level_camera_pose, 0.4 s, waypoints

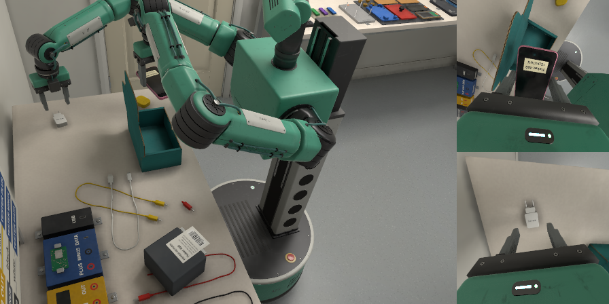R -475 894 1066, 2 100 1, 81 -2 58, 60. L -133 699 989, 0 100 0, 80 0 60, 70. Base. Camera 979, 8 70 71, 99 -12 0
R381723517502600501581498558060 L467675497500600500580500560070 B500500500

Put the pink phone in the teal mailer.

R381723517501600501581498558060 L467715500501600500593499537060
